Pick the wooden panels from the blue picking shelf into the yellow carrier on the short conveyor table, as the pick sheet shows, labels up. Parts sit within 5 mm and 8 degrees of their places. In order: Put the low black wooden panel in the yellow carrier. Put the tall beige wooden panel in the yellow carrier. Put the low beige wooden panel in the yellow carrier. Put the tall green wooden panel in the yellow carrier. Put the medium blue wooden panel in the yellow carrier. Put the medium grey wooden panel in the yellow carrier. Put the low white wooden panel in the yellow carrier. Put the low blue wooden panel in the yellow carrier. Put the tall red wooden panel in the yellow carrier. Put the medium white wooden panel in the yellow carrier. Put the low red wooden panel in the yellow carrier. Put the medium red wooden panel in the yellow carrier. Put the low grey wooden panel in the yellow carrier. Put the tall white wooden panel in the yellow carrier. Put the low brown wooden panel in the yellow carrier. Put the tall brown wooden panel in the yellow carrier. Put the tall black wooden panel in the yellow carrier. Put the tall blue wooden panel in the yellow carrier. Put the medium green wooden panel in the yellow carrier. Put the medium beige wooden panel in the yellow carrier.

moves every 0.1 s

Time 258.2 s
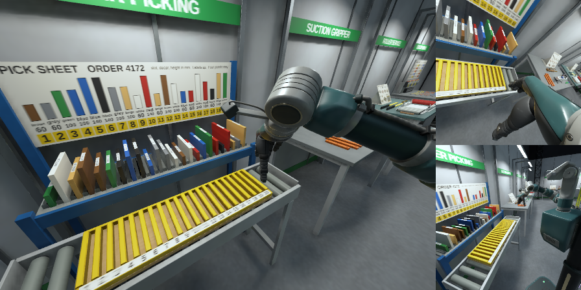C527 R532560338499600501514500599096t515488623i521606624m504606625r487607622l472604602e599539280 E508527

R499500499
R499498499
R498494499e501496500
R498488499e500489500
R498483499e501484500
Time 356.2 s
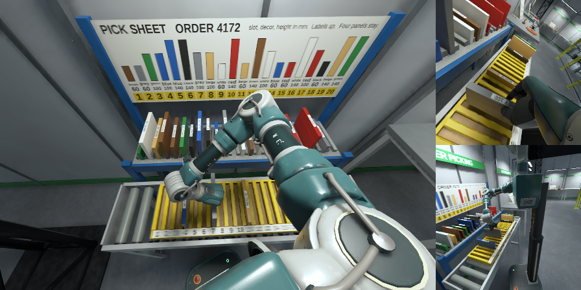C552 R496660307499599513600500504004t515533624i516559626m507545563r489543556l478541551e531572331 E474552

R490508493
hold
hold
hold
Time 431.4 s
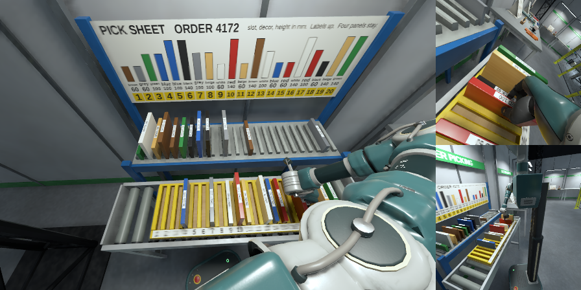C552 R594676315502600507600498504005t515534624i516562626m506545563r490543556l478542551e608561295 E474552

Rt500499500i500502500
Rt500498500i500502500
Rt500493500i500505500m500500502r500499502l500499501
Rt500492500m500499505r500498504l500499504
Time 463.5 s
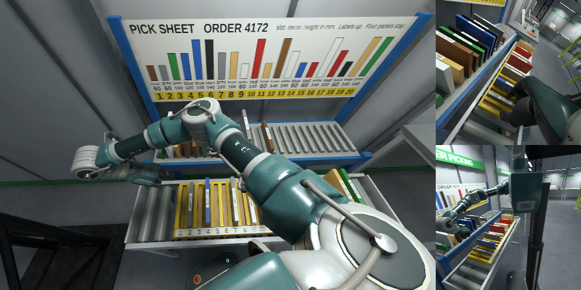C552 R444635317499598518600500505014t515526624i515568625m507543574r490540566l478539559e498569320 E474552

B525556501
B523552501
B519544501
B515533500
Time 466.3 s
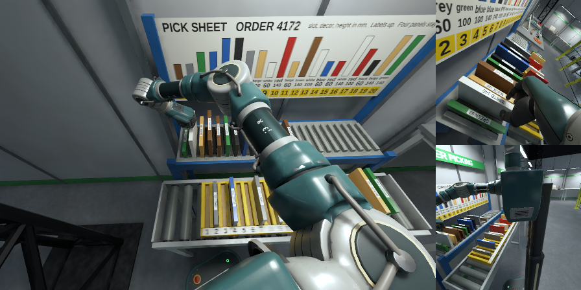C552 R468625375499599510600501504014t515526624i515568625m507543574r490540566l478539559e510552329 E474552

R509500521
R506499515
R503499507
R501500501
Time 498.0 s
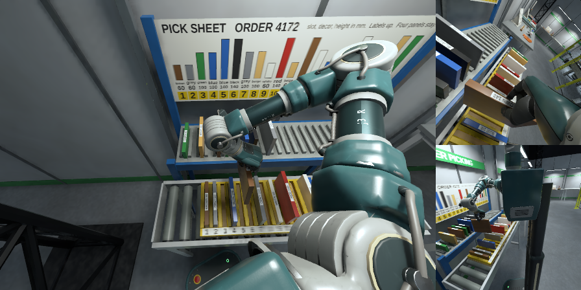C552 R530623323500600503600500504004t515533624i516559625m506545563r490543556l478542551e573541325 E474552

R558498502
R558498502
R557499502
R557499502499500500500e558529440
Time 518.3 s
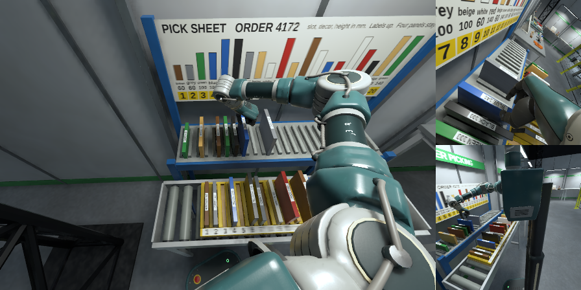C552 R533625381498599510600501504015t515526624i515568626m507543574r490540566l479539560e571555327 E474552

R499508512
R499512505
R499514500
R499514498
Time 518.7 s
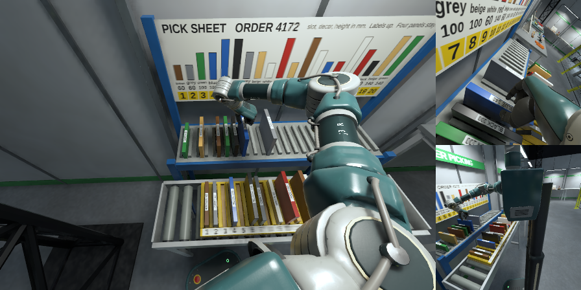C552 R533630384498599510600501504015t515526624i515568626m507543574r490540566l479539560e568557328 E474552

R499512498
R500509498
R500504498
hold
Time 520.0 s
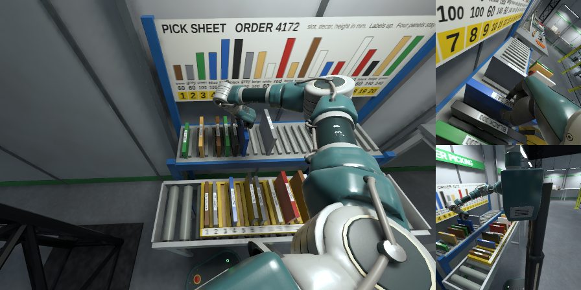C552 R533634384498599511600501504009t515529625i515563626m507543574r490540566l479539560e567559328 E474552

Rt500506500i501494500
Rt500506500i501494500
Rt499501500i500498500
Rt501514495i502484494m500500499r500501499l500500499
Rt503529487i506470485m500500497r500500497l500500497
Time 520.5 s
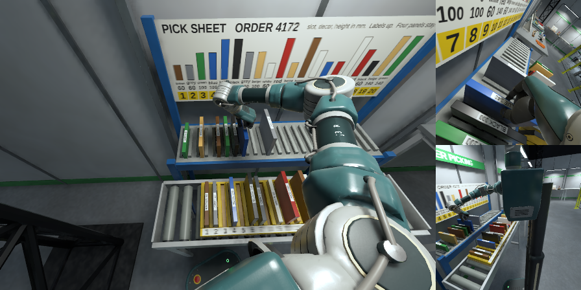C552 R533634384498599511600501504006t515531625i515560626m507543574r490540566l479539560e567559328 E474552

Rt505539479i508462477
Rt505539480i508464478m500500497r500500497
R499492497t505539480i508463478m500500497r500500497l501501498
R499479495m500500497l501501498
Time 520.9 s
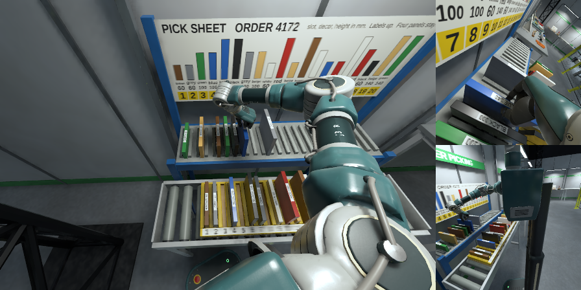C552 R533634384498599510600501504004t515533624i516558625m507544570r491540562l479540556e567559328 E474552

R500471485m500500497r500500497l501501498
R501472468499500500500m500500497r500500497l500500498
R502481452
R502490444498500500500m500500497r499501497l500500498
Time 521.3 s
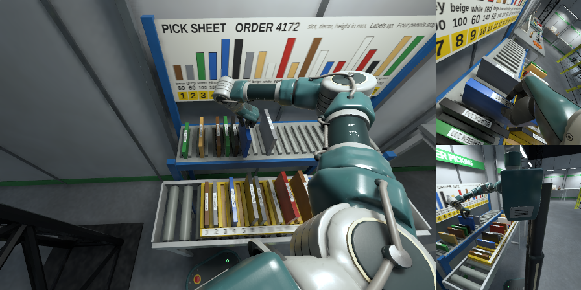C552 R533624373498599510600501504004t515533624i516559625m507544567r491540559l479540554e575555324 E474552

R502496441498500499500
R501498440498500499500m500500497l500501498e516495491
R501498440497500499500
R502497440
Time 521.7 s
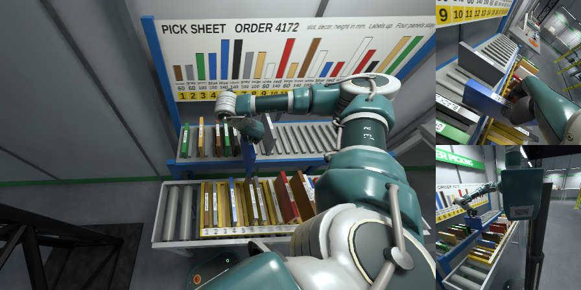C552 R534623350499600508600501505004t515533624i516559625m507544564r490541557l478541552e582554321 E474552

R502498439497501500500m500501499r500502499l500501499
R502498439497501500500
R495498449496500499500
R483499466494500499500
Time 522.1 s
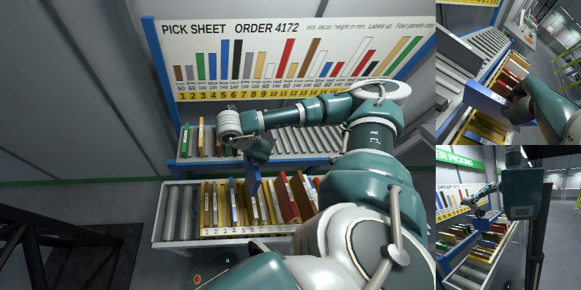C552 R534623327500600505600500505004t515533624i516559625m507545563r490543556l478542551e585556319 E474552

R477511478495501499500
R482530480e469488519
R492544475e473493515
R498544474e482509509
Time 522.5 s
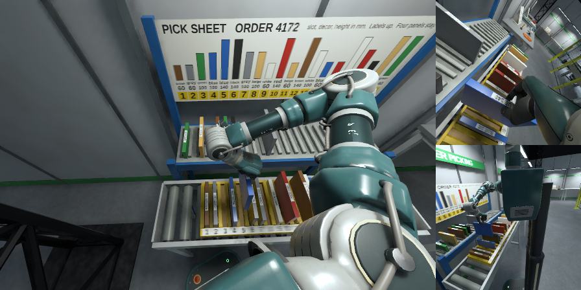C552 R528633318501600501600499504004t515533624i516559625m507545563r490543556l478542551e574554325 E474552

R501541472499500501500e490524503
R501535477e490522502
R500526482e490515502
R499520487e494512501
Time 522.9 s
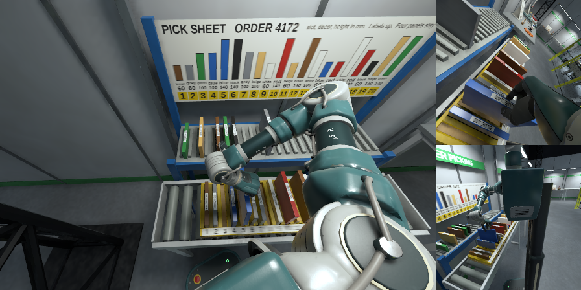C552 R528648310500600500600500504004t515533624i516559625m507545563r490543556l478542551e568563327 E474552

R499511491
R500504495
hold
hold
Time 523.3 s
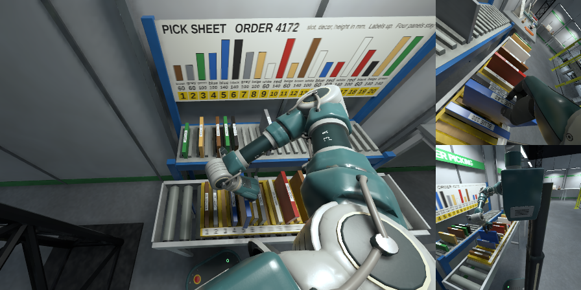C552 R528652308500600500600500504004t515533624i516559625m507545563r490543556l478542551e568565327 E474552

hold
R500503498
R501508498500501501500
R501512498
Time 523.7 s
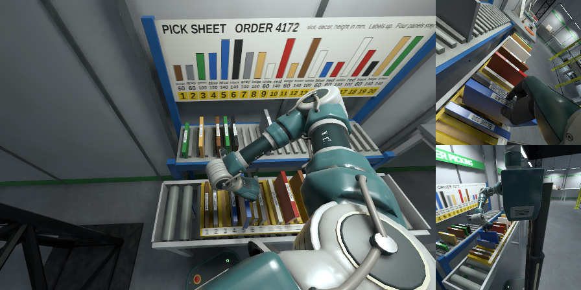C552 R528654307499600500600501503004t515533624i516559625m507545563r490543556l478542551e568566327 E474552

R500513499
R499513499
R499513500
R499511505
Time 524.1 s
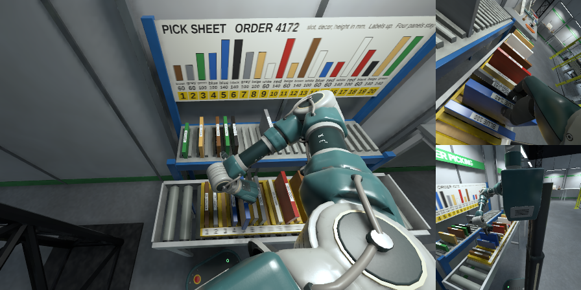C552 R528660308499600500600501503004t515533624i516559625m507545563r490543556l478542551e566569327 E474552

R499507511
R499504514
R499502514t506539480
R499502506502500500500
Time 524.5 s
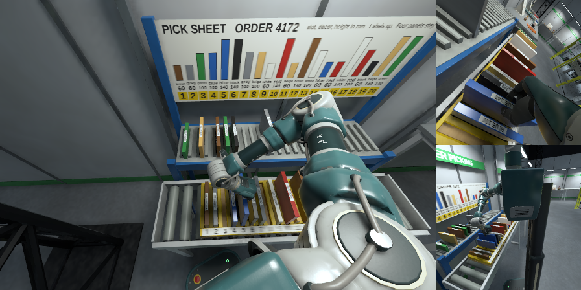C552 R528662313499600499600501503004t515533624i516559625m507545563r490543556l478542551e566569327 E474552

R500503497503500500500
R500507490505500500500
R500508487505500500500
R500506490
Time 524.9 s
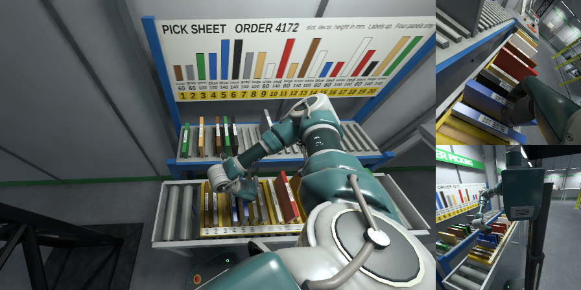C552 R528665311499600505600501503004t515533624i516559625m507545563r490543556l478542551e565572327 E474552

hold
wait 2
R499500499t503521493i503480492
Rt499500500i500499500
Rt500499500i500501500
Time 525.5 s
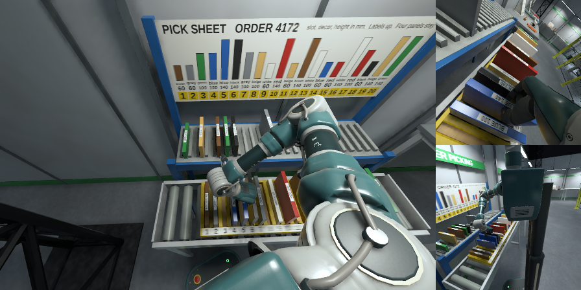C552 R528665310499600506600501503006t515531625i515560626m507545563r490543556l478542551e564573327 E474552

Rt500499500i500501500
Rt500499499i500501499
Rt501498499i500502499
Rt501494500i500507500m500499504r500500503l501498502
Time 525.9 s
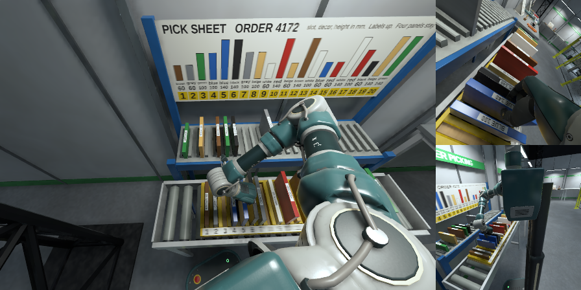C552 R528665310499600506600501503009t515529624i516562625m507545563r490543556l478542551e564573327 E474552

Rt500495500i499508500r500499504l500499503
Rt500497501i500507500m499499508r500498507l501498506
Rt499500500i500504499m499500505l500499503
Rt500501500r500501504
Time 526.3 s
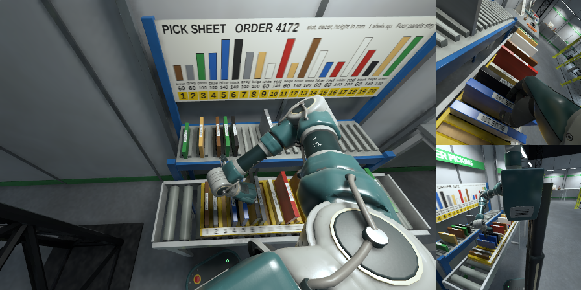C552 R528665310499600506600501503016t515525624i515570625m506544570r490541563l478540556e564573327 E474552

Ri499500500m500500502r500500502l500499503
R500491498i499498501m500500502r500500502l501499503
R500477498m500500502r500499502
R498466508501500500500i500497500m500500502l500500502
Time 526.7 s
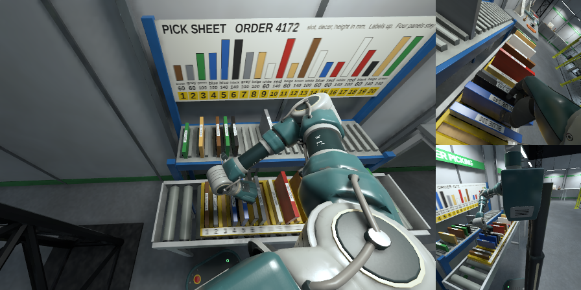C552 R528660310499600506600501503015t515526624i515569626m506543572r490541565l479539559e566571327 E474552

R494464525m500500502
R490467540501500500500m500500502e506473502
R488471548502500500500e502473503
R487473551502499500500
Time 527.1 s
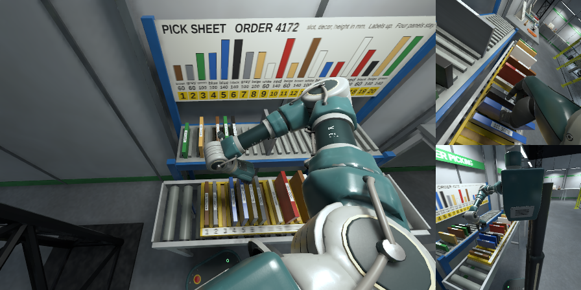C552 R525647327498600508600501503015t515526624i515567625m506543574r490541566l478539560e568561328 E474552

R487474551502499500500
R488475551502500500500
R488476552503500500500
R487481553
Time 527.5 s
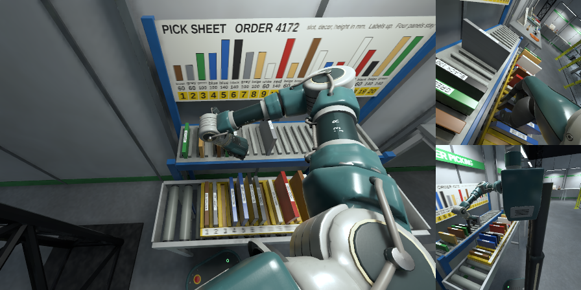C552 R520637348498600510600501504015t515526624i515567625m506543574r490541566l478539560e566554329 E474552

R486488555
R486494555
R487497553
R489499547
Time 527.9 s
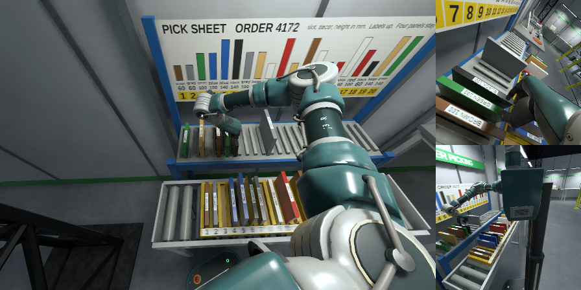C552 R515635370498600509600501504015t515526624i515567625m506543574r490541566l478539560e558553331 E474552

R490500540
R492502531
R494505522
R497509513
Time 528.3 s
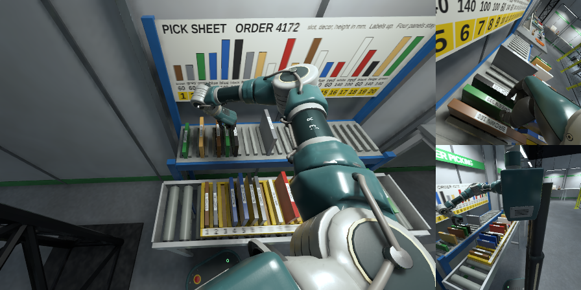C552 R512636383498600510600501504015t515526624i515567625m506543574r490541566l478539560e549555333 E474552

R498512505
R499514500
R499514498
R500511498
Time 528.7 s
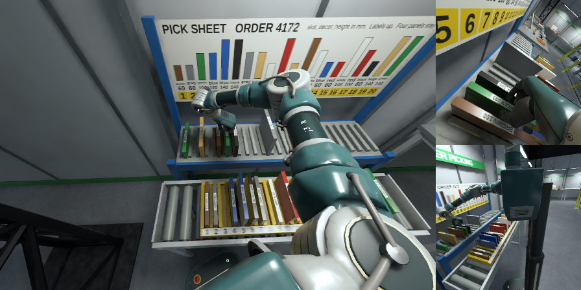C552 R512642384498599510600501504015t515526624i515567625m506543574r490541566l478539560e546558333 E474552

R500509498
R500505498
hold
hold
Rt500502500i500498500
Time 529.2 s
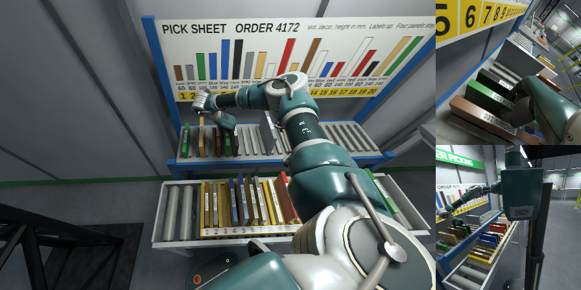C552 R512644384498599510600501504014t515526624i515567625m506543574r490541566l478539560e546560333 E474552

Rt500504500i500496500
Ri500496500
Rt500504500i501496500
Rt500503500i501496500
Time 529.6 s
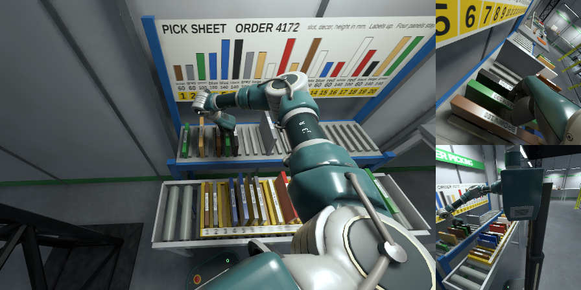C552 R512644384498599510600501504009t515530624i515564625m506543574r490541566l478539560e546560333 E474552

Rt500503500i501495500
Rt500503500i499500500
Rt500506498i500493498l501500499
Rt502521492i503479491m500500497r500500498l501500498
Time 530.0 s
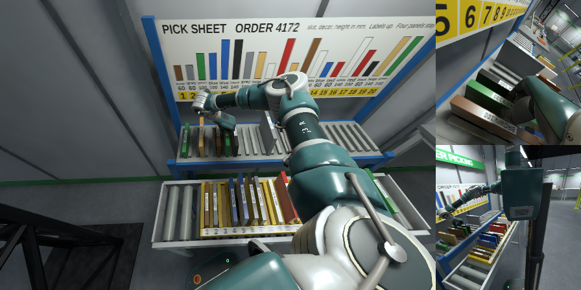C552 R512644384498599510600501504006t515532624i515562626m506543574r490541566l478539560e546560333 E474552

Rt504533484i507466482r500500497l501500497
R499497498t505536482i508464480m500500497
R499486496m500500497r500500497l501500497e503491500
R500474491m500500497r500500497e508482500
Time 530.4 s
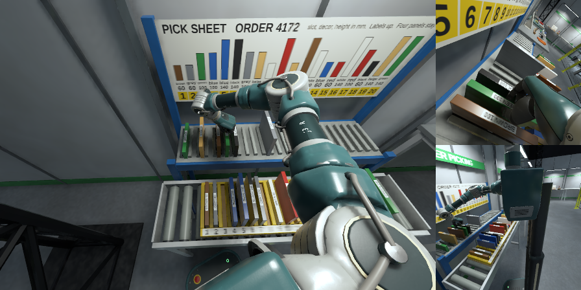C552 R512642383498599510600501504003t515534623i516560625m506544571r490540563l479539557e546559332 E474552

R501471475500500500500m500500497l501500498e516481499
R502477458499500500500t504535482m500500497r500500497l500500498
R502487445498500499500
R502494441498500499500m500500497r500501497l500500498
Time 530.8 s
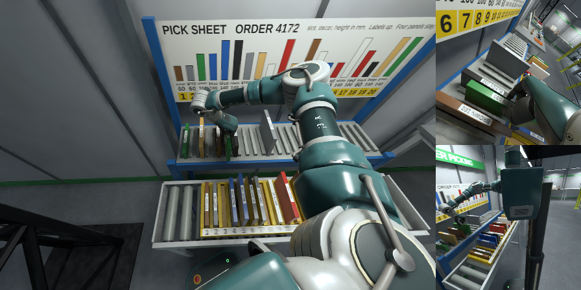C552 R512634369498600510600501504003t515534623i516560625m507544567r490540559l479539554e555553332 E474552

R501498439497500499500
R501498439i508464480m500500497r500501498l500501498
R502498438497500500500
R502498437
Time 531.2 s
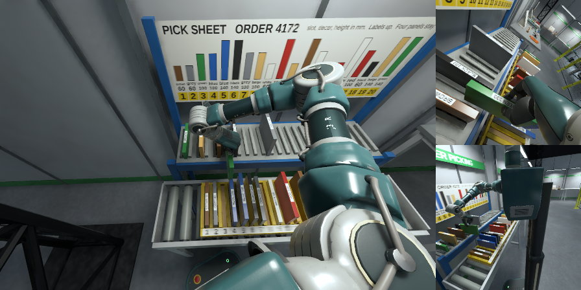C552 R513633345499600507600501504003t515534623i516560625m507544564r491541557l479540552e561553330 E474552

R500501438497500499500m500501499r499501499l500501499e501505500
R496505441497500499500e488500504
R488519450496501499500e474503507
R482533461495501499500e467515507
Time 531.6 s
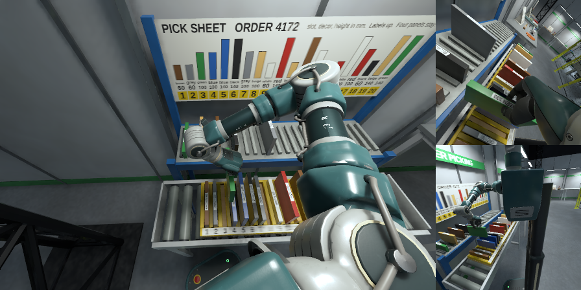C552 R512635323499600504600500504003t515534623i516560625m507545563r490542556l478541551e556553332 E474552

R484544468
R491545472497500500500
R498540475
R501532479e493527496
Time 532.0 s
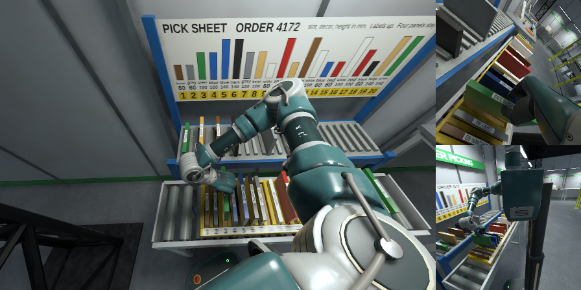C552 R508653311500600499600500504003t515534623i516560625m507545563r490542556l478541551e546565332 E474552

R500524485e496522496
R499517489
R499508494
hold
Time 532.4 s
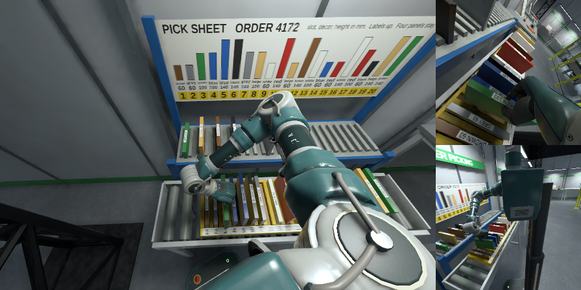C552 R508661307500600499600500504003t515534623i516560625m507545563r490542556l478541551e544572331 E474552

hold
R500503498
R500508498
R500512498500501500500
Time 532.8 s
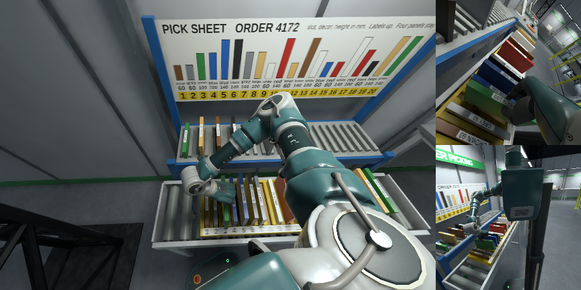C552 R508663307500600499600500504003t515534623i516560625m507545563r490542556l478541551e544573331 E474552

R499513499
R499514499
R500513500
R500510504
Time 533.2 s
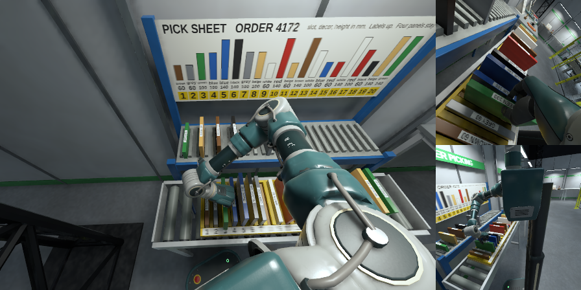C552 R508669307500600499600500503003t515534623i516560625m507545563r490542556l478541551e543577330 E474552

R499507510
R499505513
R499503512501500500500
R499503505502500500500
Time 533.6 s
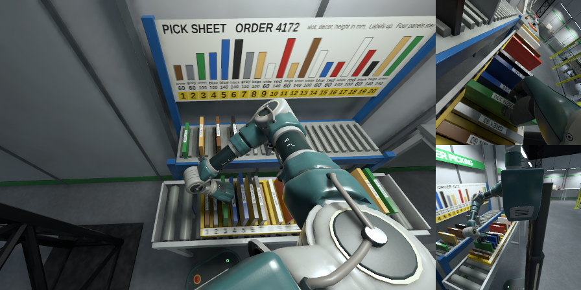C552 R508672312500600499600500503003t515534623i516560625m507545563r490542556l478541551e543577330 E474552

R499504498504500500500
R500507493505500500500
R500508490505500500500
R500506492
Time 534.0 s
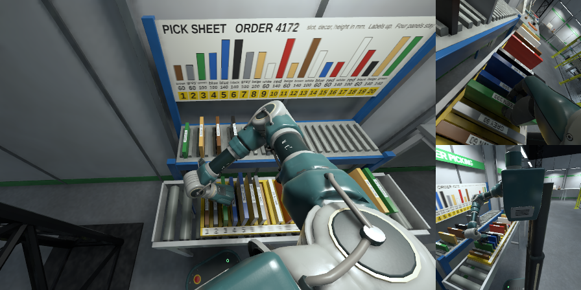C552 R508674310500600504600500502003t515535623i516561625m507545563r490542556l478541551e541579330 E474552

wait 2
R500501498t504527488i506471486r500501499l500501500
Rt501510497i502490497r500501500
Rt500499500i500501500r500499500l500499500
Rt500499500i500501500r500499500l500499500
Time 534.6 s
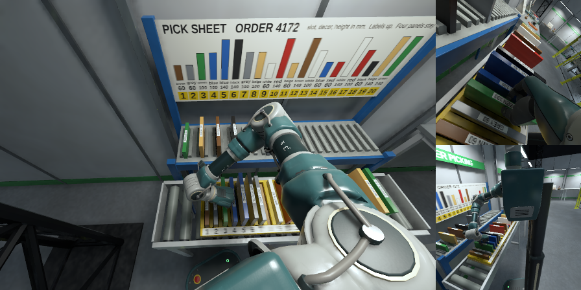C552 R508674309500600505600500503005t515533624i516562625m507545563r490543556l478541551e541580329 E474552

Rt500498500i500502500
Rt500498500i500502500
Rt500495500i500504500m500500502r500500502l501500501
Rt500495500i499505500m500500504r500499504l501498503
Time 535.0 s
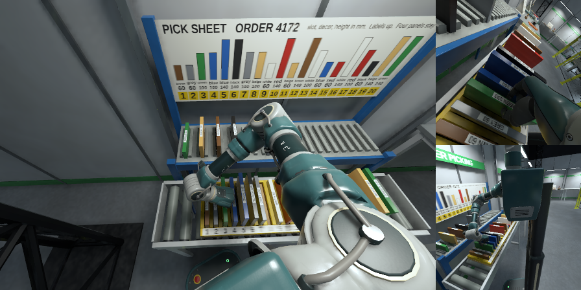C552 R508675309500600505600500503009t515530624i516564625m507545563r490542556l478541551e541580329 E474552

Ri499506500m500499504r500501505l501499505
Rt500498501i499505500m500499504r500499506l500499503
Rl500500502
Ri500501500m500498505r500498503l500501503
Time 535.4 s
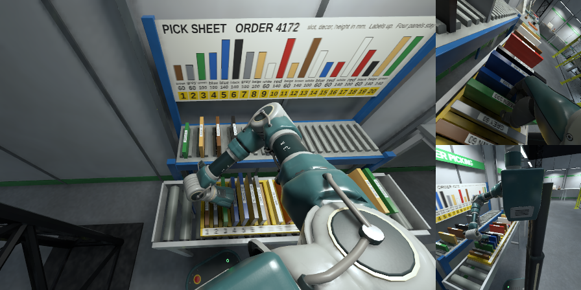C552 R508675309500600505600500503016t515526624i515570625m507544568r490541563l478539555e541580329 E474552

R500497499r500500502
R499485499r500500502
R498472502i500498501m500501502l500500501
R493464514501500500500i500497500r500500501
